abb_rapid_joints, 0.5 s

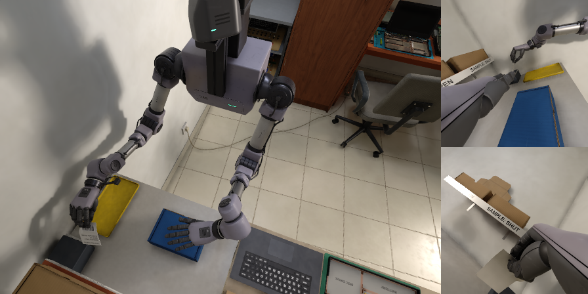R joints 13 18 98 47 -27 -28, 659 -313 998, 73 18 -66, 63 20 75, 0, tips 15 41 123, 21 53 125, 5 52 125, -11 49 121, -29 50 109. L joints 23 -7 103 42 -97 -39, 531 69 967, -2 -33 -95, -50 82 -28, 29, tips 56 -104 74, 30 -143 97, 5 -153 102, -20 -144 98, -44 -122 85. Torso joints 488. Base. Camera 713 234 1921, -51 -18 -84, -35 94 1
T_ROB_R: MoveAbsJ [12.9,18.4,97.6,47.1,-27.4,-28.0], vmax, fine, tool0;
T_ROB_R: g_MoveTo 0.0;
T_ROB_R: Set_thumb [15.3,41.0,122.8];
T_ROB_R: Set_index [20.9,52.7,124.6];
T_ROB_R: Set_middle [5.0,52.3,125.1];
T_ROB_R: Set_ring [-10.9,49.0,120.6];
T_ROB_R: Set_little [-28.7,50.2,109.5];
T_ROB_L: MoveAbsJ [22.6,-7.3,102.7,42.1,-97.2,-38.7], vmax, fine, tool0;
T_ROB_L: g_MoveTo 29.0;
T_ROB_L: Set_thumb [55.5,-104.0,74.4];
T_ROB_L: Set_index [30.3,-142.8,96.7];
T_ROB_L: Set_middle [5.0,-153.2,101.9];
T_ROB_L: Set_ring [-20.1,-144.4,97.6];
T_ROB_L: Set_little [-44.2,-121.9,85.0];
Set_torso [487.5];
Set_base [0.0,0.0,0.0];

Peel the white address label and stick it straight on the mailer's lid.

T_ROB_R: MoveAbsJ [10.4,21.9,103.0,80.0,-40.2,-52.1], vmax, fine, tool0;
T_ROB_R: Set_thumb [16.1,46.9,120.7];
T_ROB_R: Set_index [21.1,48.4,123.0];
T_ROB_R: Set_middle [5.0,50.3,123.9];
T_ROB_R: Set_little [-28.6,50.2,109.5];
T_ROB_L: MoveAbsJ [22.6,-7.1,102.5,42.2,-97.3,-39.0], vmax, fine, tool0;
T_ROB_L: g_MoveTo 29.5;
T_ROB_L: Set_thumb [55.2,-103.6,74.1];
T_ROB_L: Set_index [30.5,-143.6,96.7];
T_ROB_L: Set_middle [5.0,-153.3,101.9];
T_ROB_L: Set_ring [-20.1,-144.6,97.4];
T_ROB_L: Set_little [-44.6,-121.7,85.8];
Set_base [0.1,0.0,0.0];
